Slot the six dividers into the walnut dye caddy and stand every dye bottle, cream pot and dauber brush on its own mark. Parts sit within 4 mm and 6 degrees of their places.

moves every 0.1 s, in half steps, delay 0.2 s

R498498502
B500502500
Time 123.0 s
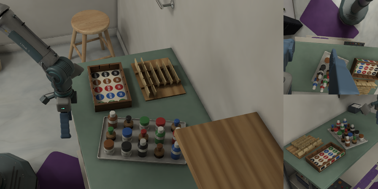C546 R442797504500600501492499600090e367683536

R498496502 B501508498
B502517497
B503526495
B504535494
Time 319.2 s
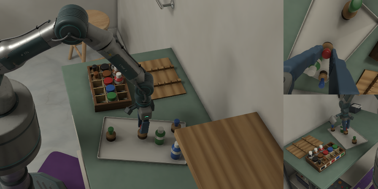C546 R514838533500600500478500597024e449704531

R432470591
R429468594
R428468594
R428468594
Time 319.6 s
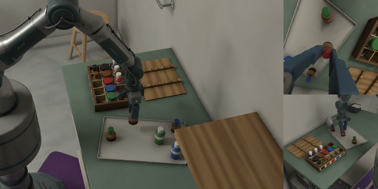C546 R503831549501600500478500597024e442695540

R430470594
R430472594
R428480596
R428488596
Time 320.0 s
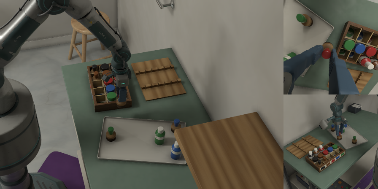C546 R489826568501600500478500597024e432687549

R428494598
R427496598
R428498594
R434498589
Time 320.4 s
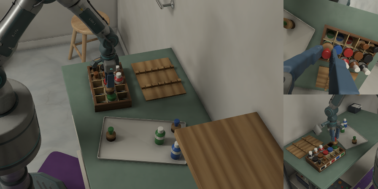C546 R475824587500600500478501597024e424683559

R443504575
R457514560
R473530535
R488538516
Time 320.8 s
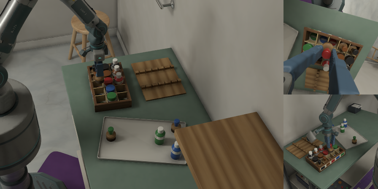C546 R462824604500600500478501597024e417683569

R495528503
hold
R499498498
hold
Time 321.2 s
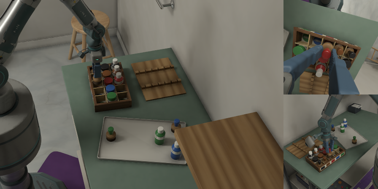C546 R460831607500600500478500597024e419686574

hold
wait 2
R501498496
hold
hold
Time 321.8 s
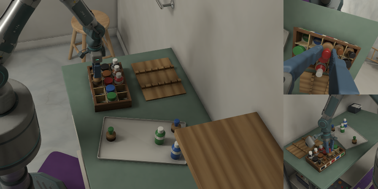C546 R460831607500600500478500597024e419686574

hold
R498502500
R499508498502500499500
R499514498
R499518498
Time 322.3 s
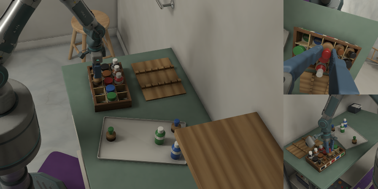C546 R460831607500600500478500597024e419687574

R498526500
R498534500
R498538500
R498534500
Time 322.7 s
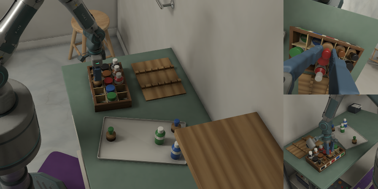C546 R460836607500600501478499597024e421689575

R498526500
R498516500
R498506498
R498500498
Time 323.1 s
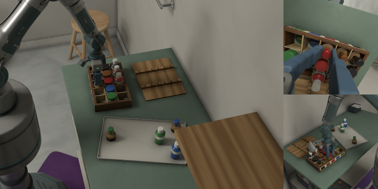C546 R460843607500600501478499597024e425694578

hold
hold
R498498500500500500510
hold
hold
